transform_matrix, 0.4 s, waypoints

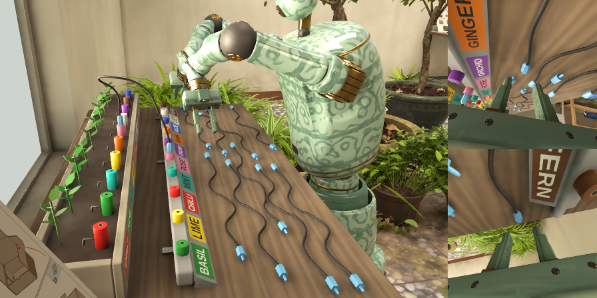R 540 -288 55, 11 -62 -77, 99 11 5, 36. L 497 128 55, -6 64 -77, -99 -10 0, 36. Base. Camera 647 1224 437, -17 -91 -37, -98 18 1
right matrix: -0.055 0.992 0.110 0.540 0.773 0.112 -0.625 -0.288 -0.632 0.051 -0.773 0.055; gripper: 0.036
left matrix: 0.082 -0.995 -0.062 0.497 -0.764 -0.102 0.637 0.128 -0.640 -0.005 -0.769 0.055; gripper: 0.036
base: 0.000 0.000 0.000

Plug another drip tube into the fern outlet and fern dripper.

right matrix: -0.050 0.993 0.109 0.539 0.770 0.108 -0.629 -0.289 -0.636 0.053 -0.770 0.048; gripper: 0.020
left matrix: 0.082 -0.995 -0.061 0.496 -0.764 -0.102 0.637 0.131 -0.640 -0.005 -0.768 0.048; gripper: 0.020
